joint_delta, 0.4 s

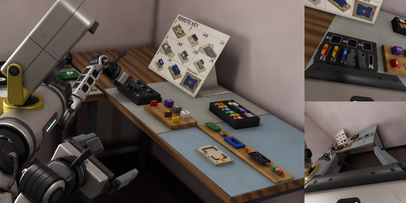R joints 26 48 36 121 -57 89 7, 327 -262 289, 38 91 -15, 83 -41 -36, 110. L joints -16 47 82 80 -127 74 -28, 219 795 53, 65 49 -58, 60 -80 0, 9. Torso joints 220. Base. Camera 502 -1175 792, -10 92 -37, 99 13 7

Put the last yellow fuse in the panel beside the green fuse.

R499499501500500500500500 L498507502499501507506509 B500500500
